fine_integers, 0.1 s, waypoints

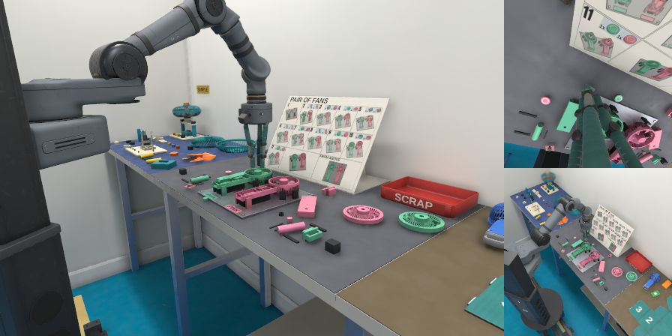R 565 -272 45, -1 0 -100, 62 -79 0, 21. Base. Camera -408 -688 319, 88 40 -26, 40 -91 -3
56500,-27249,4510,-29662,-10293,129,2145,0,0,0

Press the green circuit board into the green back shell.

56473,-27291,4521,-29629,-10402,3,2146,-41,-54,-1
